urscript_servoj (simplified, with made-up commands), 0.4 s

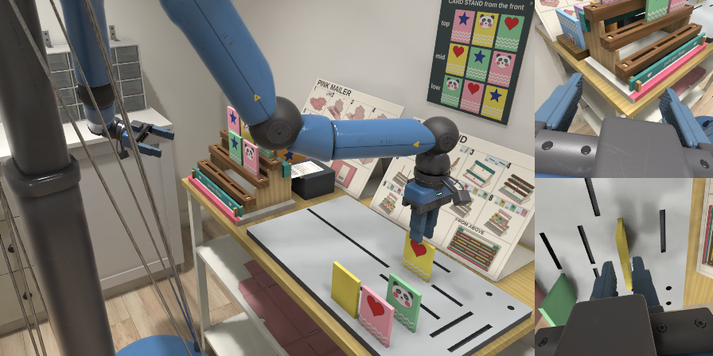R joints 30 22 67 0 -89 -114, 504 -457 125, 0 0 -100, 100 -10 0, 22. L joints 76 4 59 60 -111 -139, 304 376 119, 65 -71 -25, -76 -62 -19, 94. Torso joints 828. Base. Camera -253 -914 666, 54 72 -44, 80 -61 -1
right: servoj([0.5178, 0.3864, 1.1669, 0.0012, -1.5538, -1.9900])
right: rq_move(195)
left: servoj([1.3291, 0.0732, 1.0255, 1.0406, -1.9432, -2.4209])
left: rq_move(0)
set_torso([0.828])
set_base([0.000, 0.000, 0.0000])

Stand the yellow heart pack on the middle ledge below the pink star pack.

right: servoj([0.5177, 0.4038, 1.0564, 0.0012, -1.4598, -1.9898])
set_base([0.000, 0.000, -0.0001])
